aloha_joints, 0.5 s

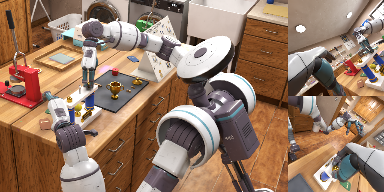R joints 131 24 -74 87 123 -85 -50, 693 78 176, 0 -1 -100, -45 89 -1, 17, tips 21 38 153, 34 74 155, 9 76 154. L joints 39 45 47 134 85 -67 -5, 565 431 222, 69 -31 -66, -60 27 -75, 119, tips 21 14 152, 30 -130 154, 6 -130 154. Torso joints 284. Base. Camera -403 1302 1081, 47 -73 -51, -81 -58 8
[0.674, 0.791, 0.827, 2.332, 1.485, -1.167, -0.092, 1.00, 0.021, 0.014, 0.152, 0.030, -0.130, 0.154, 0.006, -0.130, 0.154, 2.289, 0.421, -1.299, 1.511, 2.142, -1.478, -0.872, 0.14, 0.021, 0.038, 0.153, 0.034, 0.074, 0.155, 0.009, 0.076, 0.154, 0.284, 0.000, 0.000, 0.000]

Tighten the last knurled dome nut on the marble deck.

[0.674, 0.792, 0.828, 2.334, 1.486, -1.167, -0.091, 1.00, 0.021, 0.013, 0.152, 0.030, -0.130, 0.154, 0.006, -0.130, 0.154, 2.327, 0.493, -1.346, 1.625, 2.044, -1.305, -0.567, 0.00, 0.024, 0.064, 0.144, 0.032, 0.062, 0.150, 0.008, 0.064, 0.149, 0.284, 0.000, 0.000, 0.000]
